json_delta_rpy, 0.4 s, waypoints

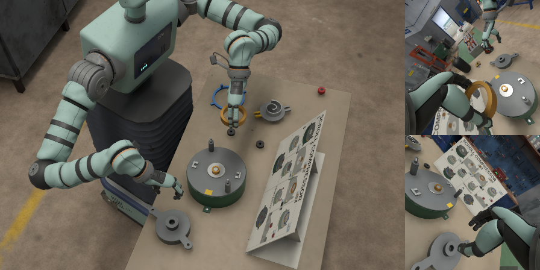R 436 -342 172, 0 0 -100, 90 43 0, 40, tips 13 13 104, 18 66 105, 3 65 105. L 475 -61 276, 0 1 -100, -52 85 1, 71, tips 13 2 105, 18 -81 106, 3 -81 105. Base. Camera 973 -830 1367, -38 47 -79, 81 59 -4

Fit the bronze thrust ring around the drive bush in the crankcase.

{"right": {"position": {"x": -0.2, "y": 0.0, "z": 0.0}, "rotation": {"roll": 0.0, "pitch": -0.1, "yaw": 0.0}, "thumb": {"thumb_x": 0.1, "thumb_y": -0.5, "thumb_z": 0.0}, "index": {"index_x": -0.1, "index_y": -0.5, "index_z": 0.0}, "middle": {"middle_x": 0.0, "middle_y": 0.1, "middle_z": 0.0}}, "left": {"position": {"x": -4.3, "y": -71.4, "z": -49.1}, "rotation": {"roll": -0.6, "pitch": -0.1, "yaw": -6.4}, "grip": 0.69, "thumb": {"thumb_x": 0.9, "thumb_y": -28.7, "thumb_z": -0.3}, "index": {"index_x": -0.8, "index_y": 19.3, "index_z": 0.9}, "middle": {"middle_x": 0.4, "middle_y": 11.2, "middle_z": -0.3}}}
